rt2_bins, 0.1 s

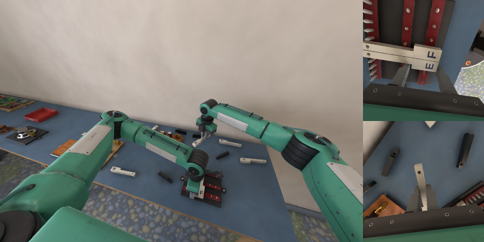R 672 41 104, 0 0 -100, -56 -83 0, 12. L 399 43 32, -1 0 -100, -100 0 1, 57. Base. Camera 139 25 624, 76 22 -61, 28 -96 0

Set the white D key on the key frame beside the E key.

0 128 128 128 128 128 128 254 128 128 128 128 128 128 129 128 128 128
